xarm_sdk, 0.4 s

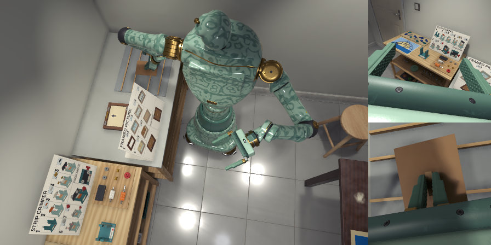R -67 -536 89, 15 -62 -77, -97 -26 2, 11. L 494 137 609, 67 -72 -19, -74 -65 -14, 110. Base. Camera 740 141 1659, -30 -17 -94, -32 94 -7
right.set_servo_cartesian([-67.0, -536.0, 89.4, 178.4, -39.2, -73.9])
right.set_gripper_position(83)
left.set_servo_cartesian([493.7, 136.9, 609.4, -142.8, -76.3, -85.1])
left.set_gripper_position(850)
base.move(0.0, 0.0, 0.0)

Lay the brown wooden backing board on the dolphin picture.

right.set_servo_cartesian([28.0, -605.2, 94.3, 171.1, -43.8, -55.6])
right.set_gripper_position(3)
left.set_servo_cartesian([493.9, 136.9, 609.4, -142.9, -76.3, -85.0])
base.move(-0.1, 0.0, 0.0)
